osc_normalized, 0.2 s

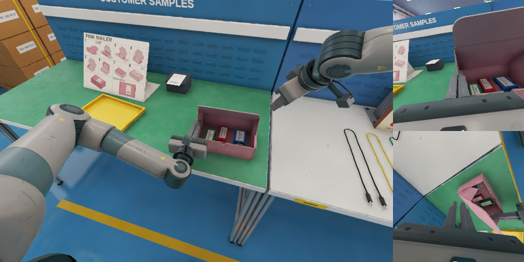R 675 -117 239, 48 19 -85, -65 73 -21, 12. L 668 148 104, 99 0 -10, 0 -100 0, 2. Base. Head 14 45. Camera 134 20 614, 68 17 -71, 24 -97 0

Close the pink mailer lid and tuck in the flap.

[0.071, 0.094, 0.071, -0.094, 0.097, 0.186, 0.19, 0.001, 0.002, -0.001, 0.000, 0.000, 0.000, 0.99, 0.000, 0.000, 0.000, 0.000, 0.000]
